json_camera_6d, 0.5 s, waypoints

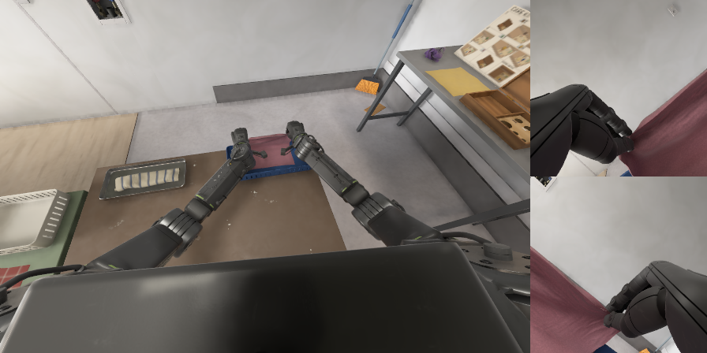R 104 -196 788, -10 -5 99, -15 -99 -6, 0, tips 13 30 105, 18 41 105, 7 42 106, -11 38 102, -23 39 92. L -93 -165 771, -10 -4 99, 15 99 6, 0, tips 13 -28 104, 18 -40 105, 3 -39 106, -11 -38 103, -23 -40 92. Base. Head -5 60. Camera 692, 0 -49 -87
{"right": {"position": [0.104, -0.196, 0.788], "rotation": [-0.985, 0.151, -0.089, -0.146, -0.987, -0.060], "gripper": 0.000, "thumb": [0.013, 0.030, 0.105], "index": [0.018, 0.041, 0.105], "middle": [0.007, 0.042, 0.106], "ring": [-0.011, 0.038, 0.102], "little": [-0.023, 0.039, 0.092]}, "left": {"position": [-0.093, -0.165, 0.771], "rotation": [0.984, -0.156, 0.091, 0.151, 0.987, 0.058], "gripper": 0.000, "thumb": [0.013, -0.028, 0.104], "index": [0.018, -0.040, 0.105], "middle": [0.003, -0.039, 0.106], "ring": [-0.011, -0.038, 0.103], "little": [-0.023, -0.040, 0.092]}, "base": [0.000, 0.000, 0.000], "head": [-0.083, 1.050]}

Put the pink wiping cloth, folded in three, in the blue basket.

{"right": {"position": [0.114, -0.127, 0.805], "rotation": [-0.985, 0.151, -0.085, -0.168, -0.950, 0.261], "gripper": 0.000, "thumb": [0.017, 0.064, 0.087], "index": [0.015, 0.022, 0.095], "middle": [0.005, 0.032, 0.100], "ring": [-0.011, 0.038, 0.102], "little": [-0.023, 0.039, 0.092]}, "left": {"position": [-0.083, -0.096, 0.788], "rotation": [0.984, -0.155, 0.089, 0.173, 0.950, -0.262], "gripper": 0.000, "thumb": [0.017, -0.061, 0.087], "index": [0.015, -0.021, 0.095], "middle": [0.005, -0.029, 0.100], "ring": [-0.011, -0.038, 0.103], "little": [-0.023, -0.040, 0.092]}, "base": [0.000, 0.000, 0.000], "head": [-0.082, 1.050]}
